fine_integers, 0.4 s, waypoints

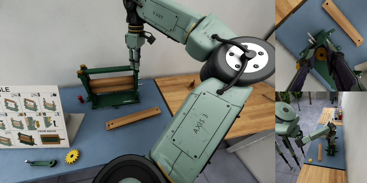R 692 -91 276, 0 0 -100, -80 60 0, 25. Base. Camera 237 -15 514, 72 -13 -68, -18 -98 0
69181,-9144,27592,14019,-28112,-27,2503,0,0,0

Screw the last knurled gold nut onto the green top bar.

69275,-9208,27467,16432,-26768,-32,3623,2,2,0
